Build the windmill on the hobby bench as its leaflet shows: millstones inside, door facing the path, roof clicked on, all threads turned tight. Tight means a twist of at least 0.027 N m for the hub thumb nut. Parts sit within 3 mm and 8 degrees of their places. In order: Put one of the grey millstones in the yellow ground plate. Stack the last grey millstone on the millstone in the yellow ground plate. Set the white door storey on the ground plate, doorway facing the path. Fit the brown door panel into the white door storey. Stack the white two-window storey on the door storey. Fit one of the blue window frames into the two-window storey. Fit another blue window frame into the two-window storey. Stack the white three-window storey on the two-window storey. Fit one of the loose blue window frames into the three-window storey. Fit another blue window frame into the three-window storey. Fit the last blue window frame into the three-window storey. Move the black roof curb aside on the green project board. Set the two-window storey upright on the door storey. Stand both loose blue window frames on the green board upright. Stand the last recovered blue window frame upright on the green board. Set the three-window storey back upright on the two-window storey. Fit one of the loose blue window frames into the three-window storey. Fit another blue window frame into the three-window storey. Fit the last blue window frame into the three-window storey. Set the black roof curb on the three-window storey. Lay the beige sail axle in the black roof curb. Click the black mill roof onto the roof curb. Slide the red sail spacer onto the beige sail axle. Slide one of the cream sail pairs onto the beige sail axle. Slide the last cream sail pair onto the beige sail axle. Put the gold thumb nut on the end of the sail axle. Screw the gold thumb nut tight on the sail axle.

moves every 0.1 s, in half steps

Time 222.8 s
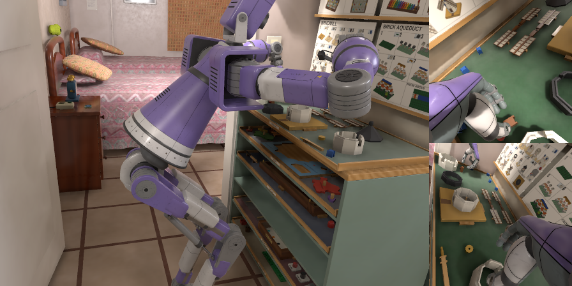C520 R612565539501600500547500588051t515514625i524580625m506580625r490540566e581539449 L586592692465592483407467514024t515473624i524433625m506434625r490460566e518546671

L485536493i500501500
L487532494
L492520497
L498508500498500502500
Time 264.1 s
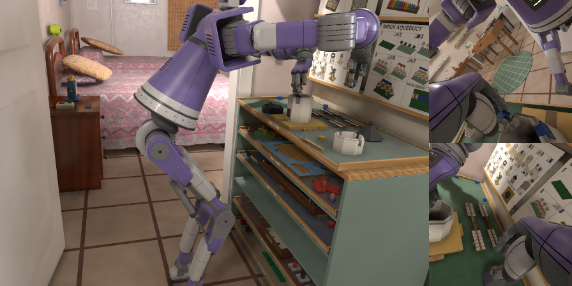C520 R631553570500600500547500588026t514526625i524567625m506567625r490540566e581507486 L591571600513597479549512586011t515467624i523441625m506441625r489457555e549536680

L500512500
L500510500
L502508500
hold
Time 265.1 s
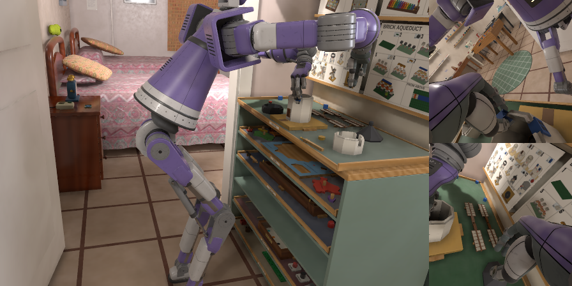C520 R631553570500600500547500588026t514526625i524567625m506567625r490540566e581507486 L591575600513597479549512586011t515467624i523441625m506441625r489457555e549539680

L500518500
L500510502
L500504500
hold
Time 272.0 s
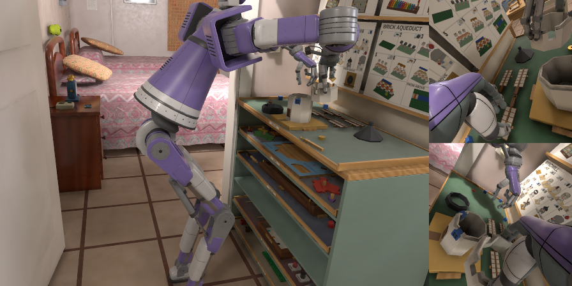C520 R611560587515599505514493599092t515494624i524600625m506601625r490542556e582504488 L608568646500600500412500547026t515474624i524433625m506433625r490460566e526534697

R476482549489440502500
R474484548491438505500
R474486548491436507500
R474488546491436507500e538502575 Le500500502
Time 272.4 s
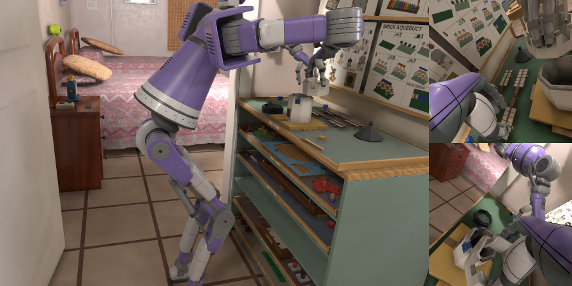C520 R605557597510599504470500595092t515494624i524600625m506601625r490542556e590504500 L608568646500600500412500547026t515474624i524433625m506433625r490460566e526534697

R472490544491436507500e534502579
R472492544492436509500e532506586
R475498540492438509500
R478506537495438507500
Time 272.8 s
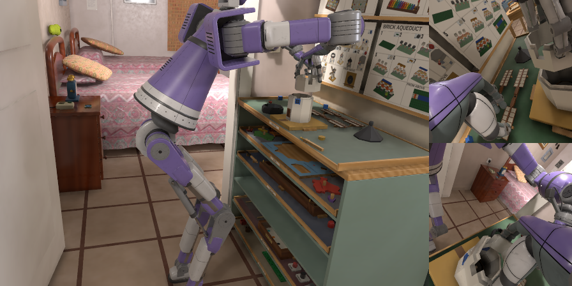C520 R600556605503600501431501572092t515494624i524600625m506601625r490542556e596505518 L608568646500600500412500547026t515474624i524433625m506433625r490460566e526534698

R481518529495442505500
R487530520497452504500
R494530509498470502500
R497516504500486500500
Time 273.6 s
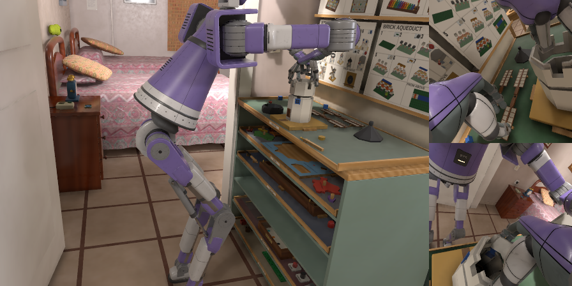C520 R597561609500600500412500548092t514494624i524600625m507601625r490543556e599511531 L608568646500600500412501547026t515474624i524433625m506433625r490460566e526534698

R500512500
R500512500t502518503e500500500
R500510500e500500500
R500506500
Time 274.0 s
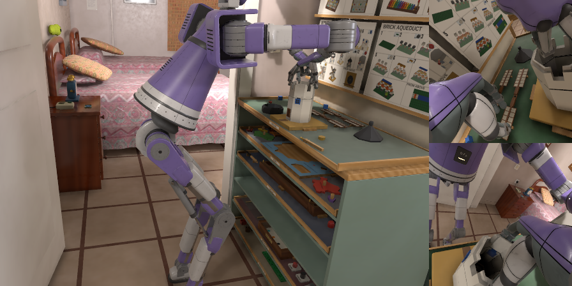C520 R597563609500600500412500548092t515494624i524600625m507601625r490543556e599511531 L608568646500600500412500547026t515474624i524433625m506433625r490460566e526534698

R500508500
R500504500
hold
hold
R500502500500502500500t500509501i499495501m500496500 L498506510494482497500t500502500i500498500m500498500
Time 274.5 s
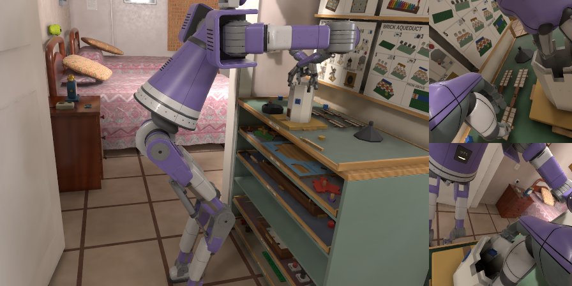C520 R597564609500600500412500548092t515493624i524600625m507601625r490543556e599512531 L608568646500600500412501547026t515474624i524433625m506433625r490460566e526534698

Rt500501500i500500501m500500501 L496514522489464494500
Rt500499500i500501500m500501500 L494524537483450491500
R500498500t500498500i500501500m500502500 L498528546480444489500
R500482500t500499500i500501500m500502500 L503532553478440488500
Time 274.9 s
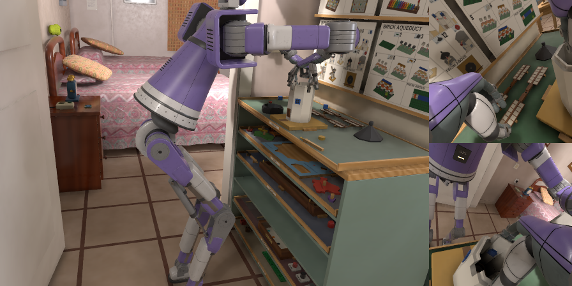C520 R597564609500600500413500549096t515491624i524603625m507602626r490543556e599512531 L608572653508599490402509516030t515476624i524431625m506431625r490460566e517537700

R500462498500502500500t500499500i500502500m500503500 L512530553478440488500
R506448491500512500500i500502500m500501500r500499501e495468481 L522526552480440489500
R513444480500528500500r500499505 L528524549480442489500
R531444461500544500500r500499505 L538524551480440489500
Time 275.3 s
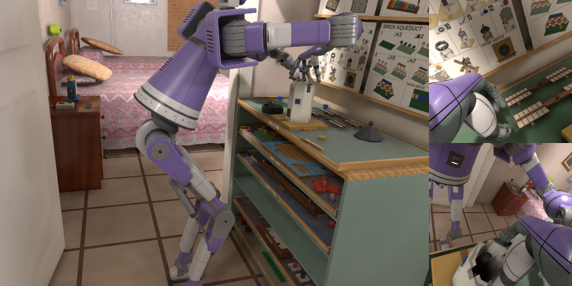C520 R598555607500600500418500557096t515490624i524604625m507604626r490542558e598507527 L613577663522596481405516473030t515476624i524431625m506431625r490460566e511542700

R544452440500554500500i499500500r500499505 L544526550479438490500
R553462428500558500500m500501500r500499505e475478409 L551522547479438490500
R555468422500560500500r500499504e467480405 L555522546479438490500
R558474418502560500500r500499503e462488409 L559524546479438490500
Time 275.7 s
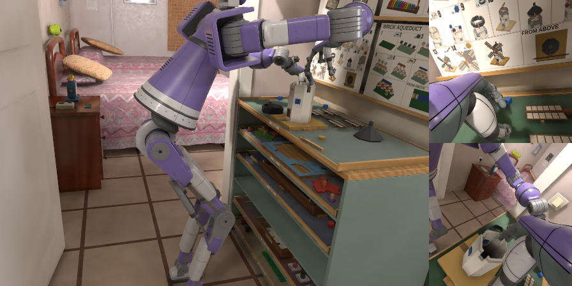C520 R608546593500600500447500585096t515490624i524605625m507605626r490541564e593502509 L623582673537590479428514433030t515476624i524431625m506431625r490460566e517550695

R560478417500558500500e461494419 L565524545479440490500e562532458
R563482415500558502500e459496426 L570530542479438490500e571530449
R560480419500558500500r500500501 L571532536481440491500
R560484417500560500500 L561544522483448493500
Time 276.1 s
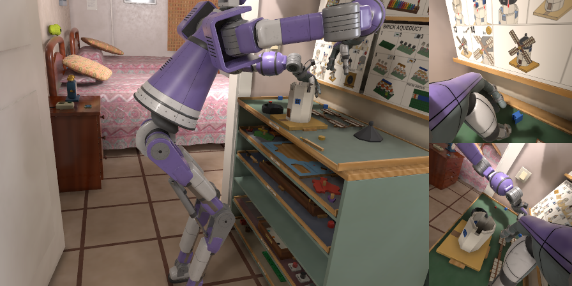C520 R621542576500600500487500599096t515490624i523605625m507605626r490540566e585501493 L638588683551585485463505407030t515476624i524431625m506431625r490460566e531556685

R558484420500558500500 L547542510489462494500
R555486424498558500500 L526530500494478497500
R550488431498558500500e467494464 L511512498
R537490447500552498500 L502500498500498500500
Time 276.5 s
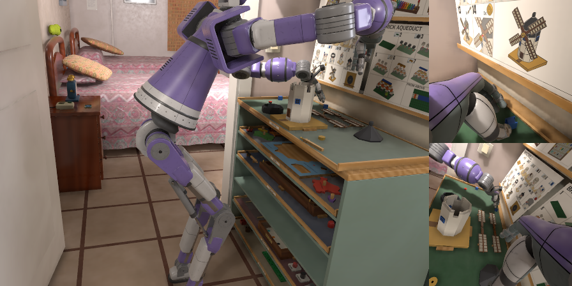C520 R632539560499600500529500596096t515490624i523605625m507605626r490540566e578501484 L644594684555583490481500402030t515476624i524431625m506431625r490460566e538559677

R524494465500542498500 L500500500
R511498484498524500500
R505498497498508500500
hold
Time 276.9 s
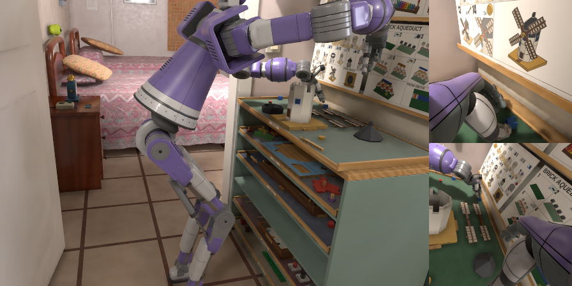C520 R635538555500600500547500588096t515490624i523605625m507605626r490540566e575501481 L644594684555583490481500402030t515476624i524431625m506431625r490460566e538559677

R500500500
L502502498t500497500i500503500m500503500
L511516498t501495499i500502499m500502499
L521530497t501491498i500504499m500504499r500500498
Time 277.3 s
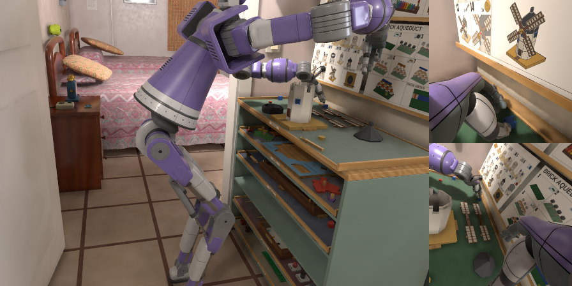C520 R635538555500600500547500588096t515490624i523605625m507605626r490540566e575501481 L646596684555583490481500402024t515473624i524433625m506433625r490460566e539559676

L523536496t500498500i500501500m500501500r500501500
L521530495t500497499i500502500m500502500r500500499
L511516498t500494499i500503500m500503499r500500497
Lt500503501i500500501m500500501r500500501
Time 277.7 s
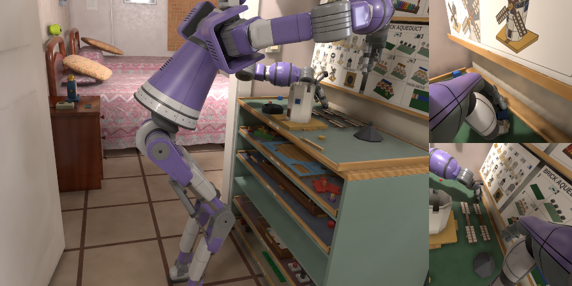C520 R635538555500600500547500588096t515490624i523605625m507605626r490540566e575501481 L649601683555583490481500402016t515467623i524436625m506436624r490460564e542560672

L500500500i500499501
Lm500498501
Lt500498500i500503500m500503500
Lt500494500i500506500m500506500
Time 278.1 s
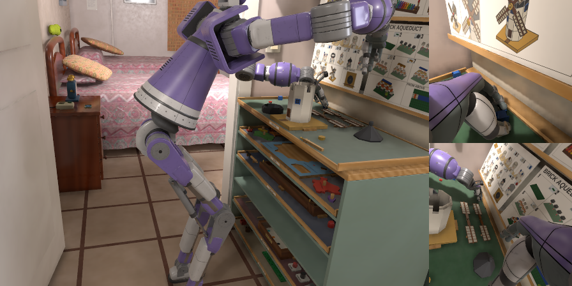C520 R635538555500600500547500588096t515490624i523605625m507605626r490540566e575501481 L649601683555583490481500402020t515471624i524436626m506436626r490460566e542560672

Li500506500
Lt500495500i500506500m500506500
Lt500501500i500507500m500506500
Lt500496499i500503499m500502499r500500499
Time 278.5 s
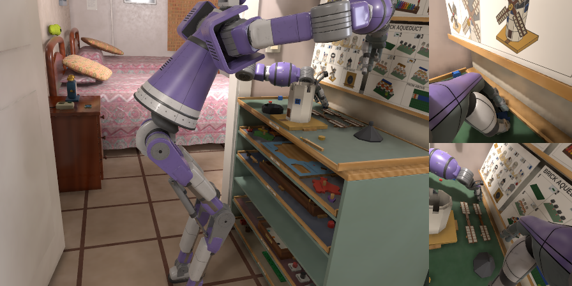C520 R635538555500600500547500588096t515490624i523605625m507605626r490540566e575501481 L649601683555583490481500402012t515469625i524442627m506442626r490460566e542560672

Lt501490497i499503498m500503498r500500498
Lt501484495i499503497m500503497r500500497
L498498500t501486496i499504498r500500497
L488482500498502500500i499507498m500506497r500500497
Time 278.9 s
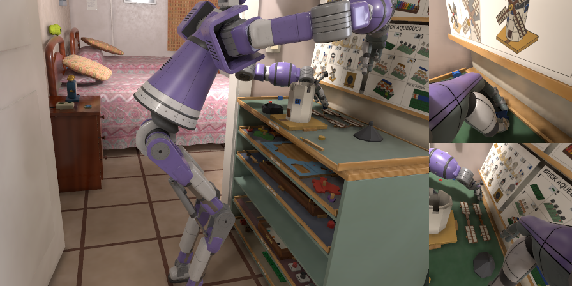C520 R635538555500600500547500588096t515490624i523605625m507605626r490540566e575501481 L649601683555583490481500402011t515466624i524440625m506440625r490460563e542560672

L474462496498508500500t501489497r500500497e474492536
L467446478500528500500r500500497
L466440458500550502500
L469440440498562502500r500499497
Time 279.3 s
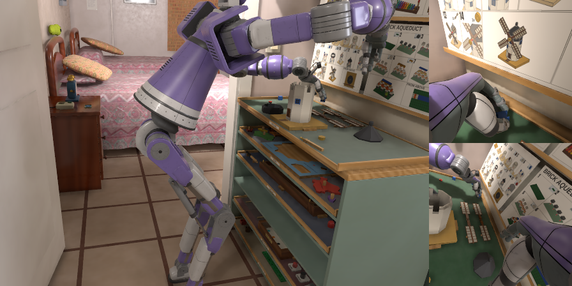C520 R635538555500600500547500588096t515490624i523605625m507605626r490540566e575501481 L642589677551583477458500409010t515467624i524441626m507441625r490460560e535558681

L473442429496564499500
L475442419496564499500e473468538
L478444415496564499500t502488496r500499498
L476446411496566499500
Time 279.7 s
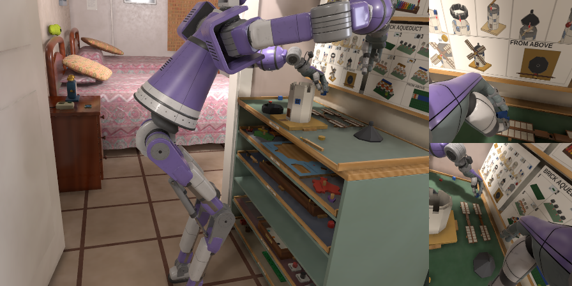C520 R635538555500600500547500588096t515490624i523605625m507605626r490540566e575501481 L636578659535582455423498436010t515466624i524441626m507441625r490459557e529552689

L476448413496566499500
L476448413498566498500r500499499
L474448411498566498500
L474450411498564498500
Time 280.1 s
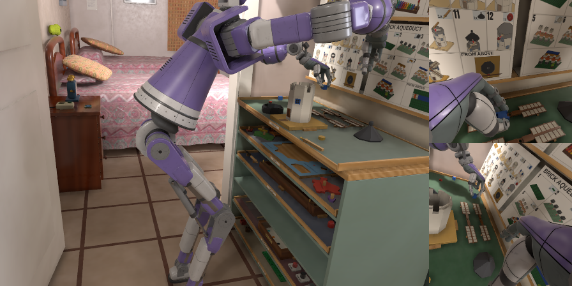C520 R635538555500600500547500588096t515490624i523605625m507605626r490540566e575501481 L630568641513581443403499477010t515466624i524441626m507441625r490457556e531547690

L472452412498564498500
L470454412498566498500
L467456416498566498500
L466460421498564498500
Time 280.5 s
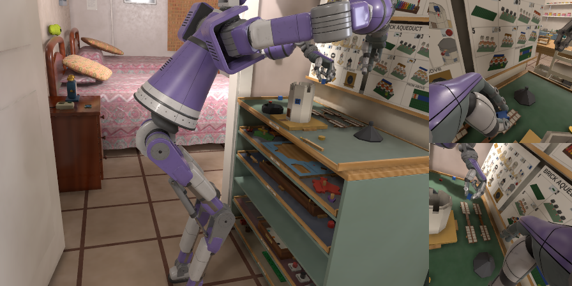C520 R635538555500600500547500588096t515490624i523605625m507605626r490540566e575501481 L622559623487581443403501522010t515466624i524441626m507441625r490457556e539544686

L464462423500564498500
L460464424500566498500
L458468432502564498500
L456476438502562498500e547478459
